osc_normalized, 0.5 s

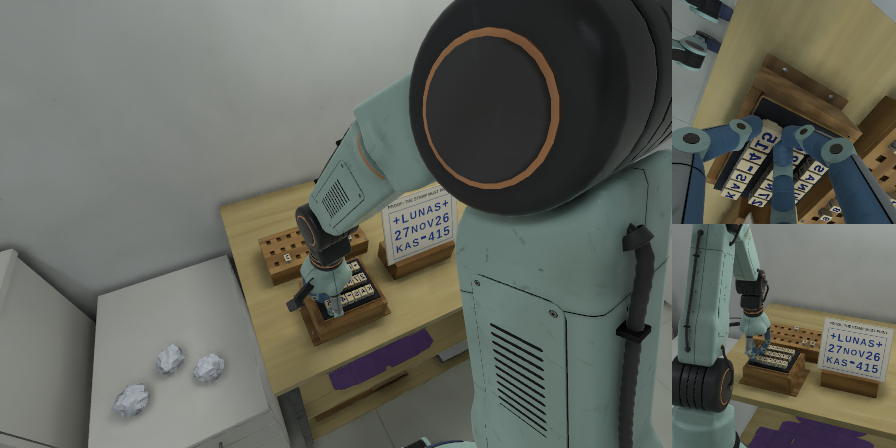R 375 54 107, 7 0 -100, 100 1 7, 12, tips 0 -29 147, 6 2 147, -6 2 147. Base. Camera 46 177 705, 63 -28 -73, -41 -91 0

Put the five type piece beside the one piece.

[-0.001, 0.001, -0.023, 0.000, 0.000, 0.000, 0.87, 0.000, 0.000, 0.000, 0.000, 0.000, 0.000, 0.000, 0.000, 0.000, 0.000, 0.000, 0.000]
